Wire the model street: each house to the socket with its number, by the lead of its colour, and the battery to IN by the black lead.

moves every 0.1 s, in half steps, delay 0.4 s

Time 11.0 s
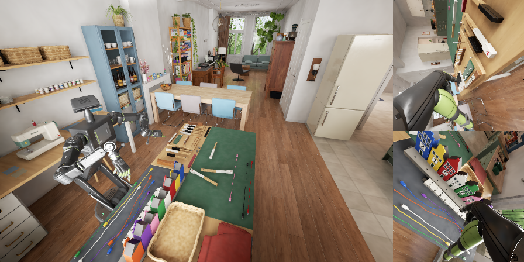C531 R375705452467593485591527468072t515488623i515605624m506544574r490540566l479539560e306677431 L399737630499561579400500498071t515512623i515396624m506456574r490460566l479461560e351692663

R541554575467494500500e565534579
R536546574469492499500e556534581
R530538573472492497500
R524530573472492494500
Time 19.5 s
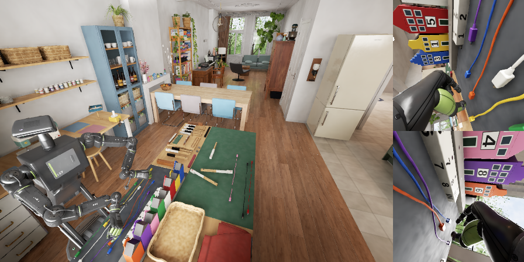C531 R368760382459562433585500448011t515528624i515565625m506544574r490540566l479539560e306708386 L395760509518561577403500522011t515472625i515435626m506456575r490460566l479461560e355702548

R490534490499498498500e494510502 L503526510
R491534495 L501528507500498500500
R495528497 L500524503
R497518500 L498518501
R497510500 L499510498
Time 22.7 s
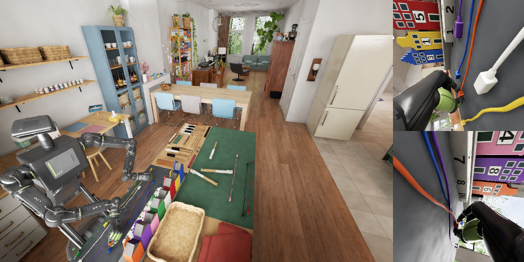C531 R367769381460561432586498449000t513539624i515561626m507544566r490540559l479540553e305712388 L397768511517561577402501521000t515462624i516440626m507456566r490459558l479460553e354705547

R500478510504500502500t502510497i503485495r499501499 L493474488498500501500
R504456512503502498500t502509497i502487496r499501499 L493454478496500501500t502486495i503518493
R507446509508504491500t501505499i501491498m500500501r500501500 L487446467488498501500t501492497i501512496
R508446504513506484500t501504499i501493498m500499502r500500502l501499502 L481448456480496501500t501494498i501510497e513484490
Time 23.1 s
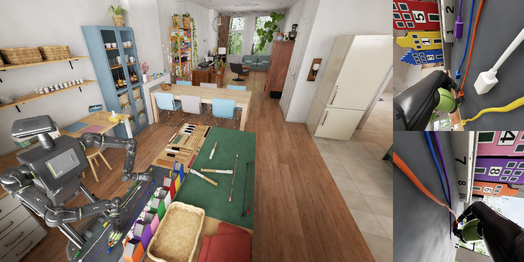C531 R367769381460561432586499448000t514539624i515561626m507545563r490541557l478541551e305712388 L396768511517561577402500521000t515462624i516440626m507455563r490458556l478459551e354705547

R508456494519510475500m500499503r500500503 L478456443470494501500t501493498
R506468482524516466500m500499503r500499503l501499503 L475466433460494504500t502490497i502511496
R506478475530518461500m500500503e474496454 L473476430452492504500
R503482472532518460500i501494498r500500502 L470482430448490503500
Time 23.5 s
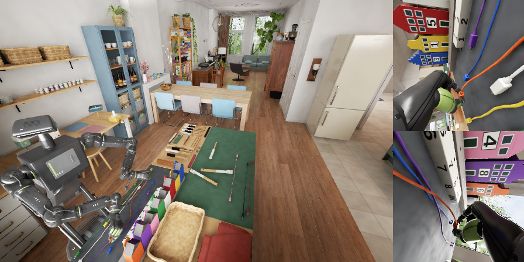C531 R369761383461566436585498447001t514537625i515560626m507545563r490542556l478542551e306709386 L395760505515566573402501520001t515463624i516440626m507455563r490457556l478458551e355703547

R502482470532520457500m500500502r500500501l500500501 L470484430448490503500t501488496i501511496
R500484472532520457500 L470484430448492503500t501487496i502512496
R502484473531518458500 L470486430448492503500e495514497
R503486472531518458500t501506498 L470486430447492504500e493514498
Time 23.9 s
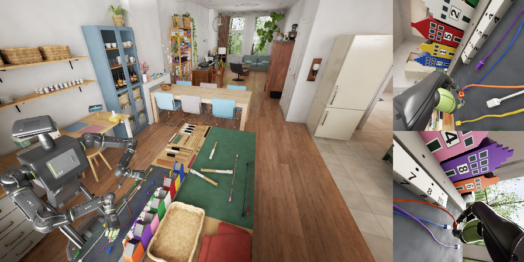C531 R371755380474585455576489436001t515536625i516560626m507544567r490541560l479540554e302707377 L390754490511586550401505514001t515464624i516441625m507455563r490457556l478458551e356703545

R502488470531520458500i501493498 L470488430448492505500
R500488472532520457500t501507498m500500499 L470488430448492505500
R500488474532518457500t501508498i501491498r500500499l500500499 L469490432448492503500
R502490473531518458500t501509497m500500498r500500498l500500498e450518478 L469490432448492503500
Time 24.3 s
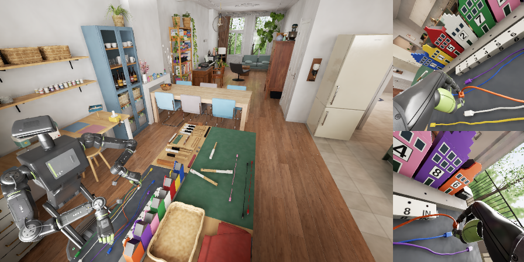C531 R373753375498598479562485423001t515536625i516560626m507544568r490541561l478540555e293710368 L384752473508599514400507505001t515464624i516441625m507455563r490457556l478458551e355706545

R505490473529518459500m500501498r500501498e455516485 L469490432448492503500
R509490475529518459500t501507498e460518491 L472492436451492503500
R523492477525516465500t501505499i501493498 L477494445457492504500
R542496479519512472500m500499501r500500501l501500501 L482496458467494503500
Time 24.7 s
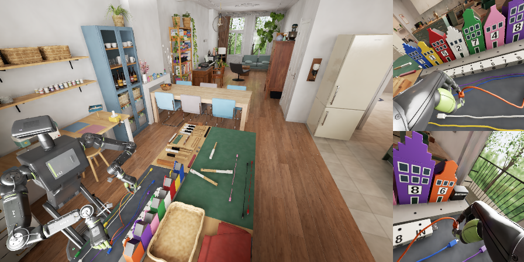C531 R375750370528596502545489411000t515537625i516560626m507544568r490541560l478540554e281714362 L378750456506597476400505496001t515464624i516441625m507455563r490457556l478458551e352712544

R562500482512508483500r500499501 L488496472478496502500e491514492
R574506484507504492500m500499502r500499501 L493498485487498500500
R568512489502502496500
R552518495t500505498i500495498r500500501l500500501
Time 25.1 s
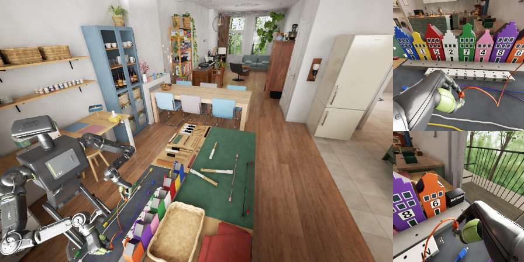C531 R380748366553583516531498405001t515536625i516560626m507545566r490542559l478540553e273718360 L373749441507583445401501489001t515464624i516441625m507455563r490457556l478458551e348719541

R530520496i500496499m500500501
R512516499t500504499m500500502r500500502l500499502
R500512500t501508498i501492498
R498506501m500500499r500500499l500500499
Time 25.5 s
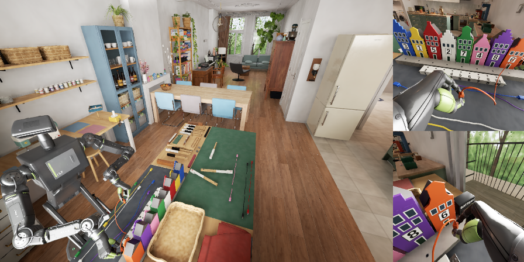C531 R395751363559579518528501404001t515536625i516560626m507543568r490541560l479540554e283718366 L372748438507579439401500488001t515464624i516441625m507455563r490457556l478458551e346722540

Rt501507498i501493498 Lt503488496
Rt501506498
hold
hold
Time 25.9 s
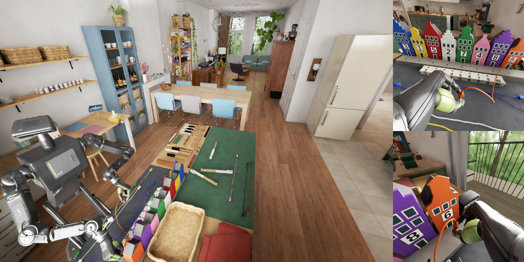C531 R398754362559579517528500404000t514536625i515560626m507543570r490541562l478539556e286718369 L372748438507579439401500488001t515464624i516441625m507455563r490457556l478458551e346722541

Ri501494498
hold
R498496501
Rt501507498i501493498
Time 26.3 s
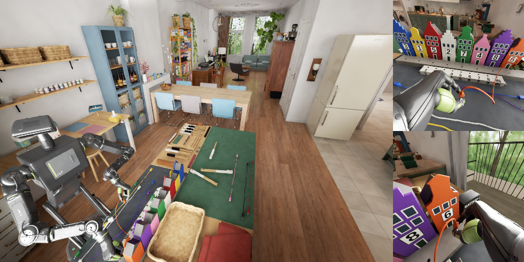C531 R398754362559579517528500404001t514536624i515560626m507543568r490541560l478540554e287718369 L372748438507579439401500488001t516464624i516441625m507455563r490457556l478458551e346722541

Rt501508498i501491498m500501499
Rt501509498m500501498r499501498l501501499
Rm500501498
R498498501t502509497i502491497
R497502502t502513496i502486495m500500499r500500499l500500499
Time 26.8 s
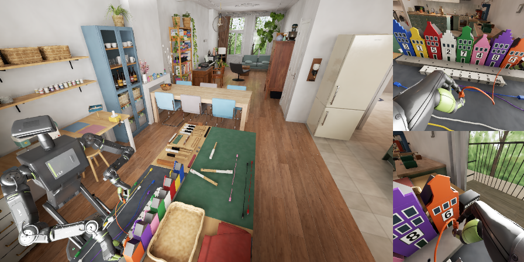C531 R399754362559579517528500404001t514536624i516560626m507544568r490541560l478540554e287718369 L372748438507579439401500488001t516464624i516441625m507455563r490457556l478458551e346722541

R494504505503500500500t502515495i502485494m500500498r500500498
R492508506r500501498l500501498
R489512506502500503500m500500498
R492512506
R494508505503500500500
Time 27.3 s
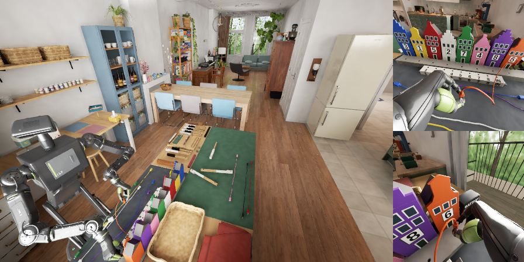C531 R399754362559579517528500404001t515537625i516560626m507545566r490542558l479541553e287718369 L372748438507579439401500488001t516464624i516441625m507455563r490457556l478458551e346722541

hold
hold
hold
hold
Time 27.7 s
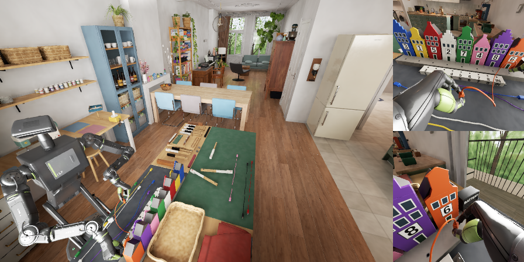C531 R397757364558580519528502404000t515537625i516559626m507545564r490543557l478542551e286719370 L372748438507579439401500488001t516464624i516441625m507455563r490457556l478458551e346722541

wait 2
R497498500
R497502500
R497506500e503496498
R498506501
R497506500
R496510501
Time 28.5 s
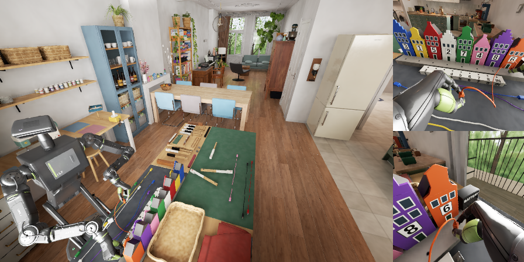C531 R397758364558579520528503404000t515537625i516559626m507545563r490543556l478542551e285720370 L372748438507579439401500488001t516464624i516441625m507455563r490457556l478458551e346722541

R496514501t502516494r500500499
R496516501t502519493i503483494
R496518501t502521492i504480493
R496518501t501523491i504477491
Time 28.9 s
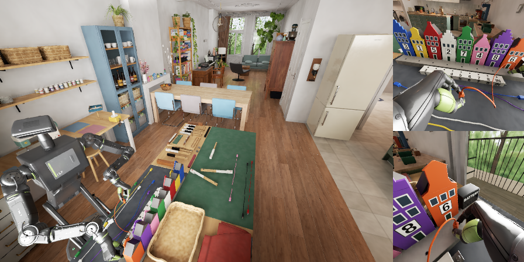C531 R397759364558579520528503404000t515537625i516559626m507545563r490543556l478542551e285719369 L372748438507579439401500488001t516464624i516441625m507455563r490457556l478458551e346722541

R497518502t501525489i504474489 Lt501487496
R498516501t500528487i501472486
R500514500
R497510500501500504500t503527488
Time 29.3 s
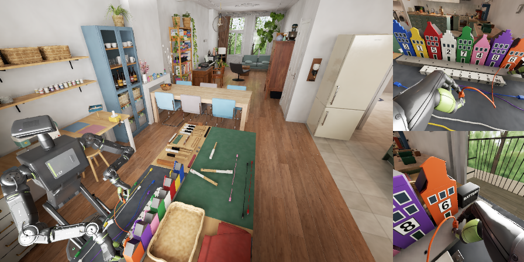C531 R396761364559579520529503404000t517538624i518559626m507545563r490543556l478542551e285720370 L371748438507579439401500488001t516464624i516441625m507455563r490457556l478458551e346722540

R500502500t502527488i504472487
R500500500 Lt502488496i501511497
hold
hold
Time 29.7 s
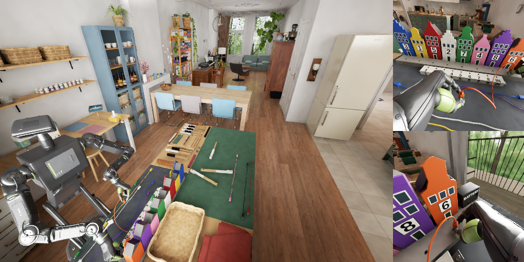C531 R396761364559579520529503404000t516538624i517559626m507545563r490543556l478542551e285720370 L371748438507579439401500488001t515463624i516441626m507455563r490457556l478458551e346722540

Lt502490497
Rt503521491i504478491 Lt501491497i501509497
Rt501507498i501492498 Lt501492497
R497502500t500499500i498501500 Li501508498l500500501
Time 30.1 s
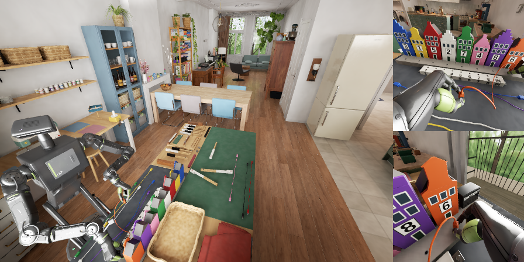C531 R397760364558579520529503404000t515538624i516559626m507545563r490543556l478542551e286720370 L372748438507579439401500488001t515463624i515440626m507455563r490457556l478458551e346722540

R498500501t498497500i495503499 Lt501492498r499500501
Rt499495500i498504499 Lt501491497i502510497
Rt500492500i498505499m500499505r500498504l501498502
Rt500492500m500499504r500499504l501497503 Lr500500499
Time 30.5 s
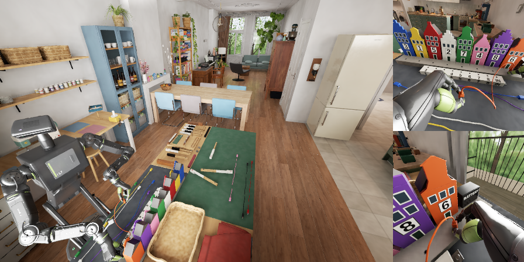C531 R396761364557579520529503404000t516537624i519560627m507545563r490543556l478542551e285720370 L372748438507579439401500488001t515463624i515440626m507455563r490457556l478458551e346722540

Rt500493500i499504500m500498505r500498507l500498505 Li501509497
Rt500497500i499504500m499500506
Rt500505500i500499500m499500506r500499505l500500505 Li501510497
Rt501515497i501489498m499501502r500500501l501500502 Lt501490497
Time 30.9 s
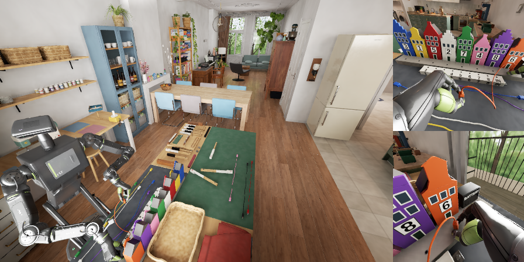C531 R397761364558579520529503404007t515531624i516564625m507544566r490541558l479540552e285720370 L372748438507579439401500488001t515463624i516440626m507455563r489457557l478458551e346722540

Rt502524493i503480494m500500498r500501498l501501499 Li502511496l501500499
R498498501t502523491i503478491m500500497r500500497
R500488500t501512496i502488496m500500497r500500497l501501497
R502478499t501504499i501495499m500500497r500500497 Lt501488496i502512496
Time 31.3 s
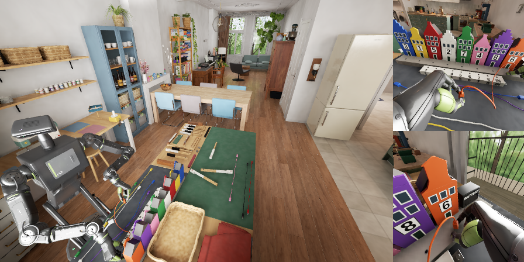C531 R396761364558579520529503404009t515530624i516564625m506543573r490540565l478539558e285720370 L372748438507579439401500488001t515463624i516440626m507455563r490457556l478458551e346722541

R504464499t501497501i500502501m500500497l500500498
R506454498m500500497r500501497l500500498
R500470497i499503500m500501500r500501499l500500499
Rt500501500i499500500m500500502r500500502l500500502
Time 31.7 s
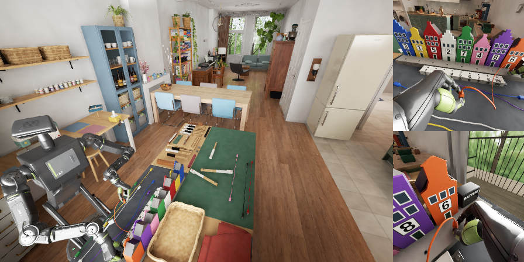C531 R396760364557580520528504404000t515537623i516560624m506543569r490540561l479540555e285720370 L372748438507579439401500488001t515463624i516440626m507455563r490457556l478458551e346722540

Rt499496501i499502501m500500505r500500505l500500504
R498500501m500500504l500499504
Rm500501504r500501503l500500503
Rt500498500m500500502r500500502l500500502
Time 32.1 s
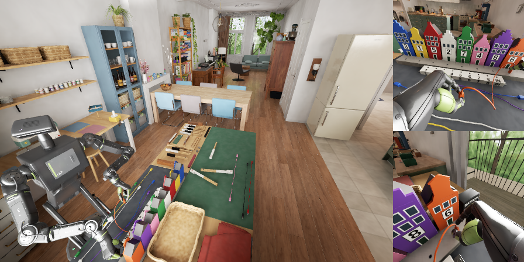C531 R398754363558579520529503404004t516534624i515562625m506544567r490541559l479540553e286718369 L372748438507579439401500488001t515463624i516440626m507455563r490457556l478458550e346722541

R497498500t500507500i501493500m500500503r500499502l501499502
R500500497t500507500
Ri501493500
Rt500501499i501493499
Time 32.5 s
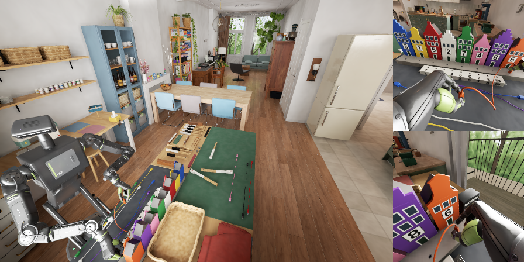C531 R398754363557579520529503404008t515530625i515564626m506544572r490541564l478540558e286718369 L372748438507579439401500488001t515463624i516440626m507455563r490457556l478458550e346722541

R499502498i501493499
R499504498t501507498i501495498m500500499
R497506502t501512497i501494497m500500497r500500497l500500498
R494508502i501495498
